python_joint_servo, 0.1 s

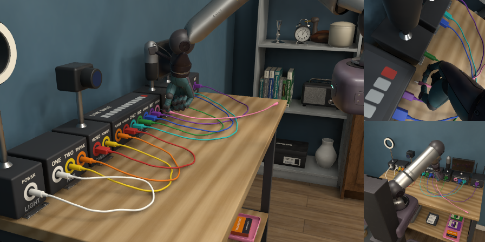R joints 29 64 37 82 118 -47 -49, 629 -64 831, 19 45 -87, -4 -88 -47, 0, tips 18 36 106, 22 54 108, 7 46 63, -10 43 55, -23 42 51. Torso joints 727. Base. Camera 184 998 1196, 33 -89 -32, -94 -35 0
arm.servo_j([0.514, 1.121, 0.639, 1.436, 2.063, -0.821, -0.851])
arm.gripper.move(0.000)
arm.move_thumb(0.018, 0.036, 0.106)
arm.move_index(0.022, 0.054, 0.108)
arm.move_middle(0.007, 0.046, 0.063)
arm.move_ring(-0.010, 0.043, 0.055)
arm.move_little(-0.023, 0.042, 0.051)
torso.move(0.727)
base.move(0.000, 0.000, 0.000)

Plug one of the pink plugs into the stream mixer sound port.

arm.servo_j([0.489, 1.153, 0.646, 1.354, 2.121, -0.921, -0.846])
arm.move_thumb(0.018, 0.044, 0.102)
arm.move_index(0.021, 0.045, 0.102)
arm.move_middle(0.007, 0.045, 0.062)
arm.move_ring(-0.010, 0.043, 0.056)
arm.move_little(-0.022, 0.042, 0.051)
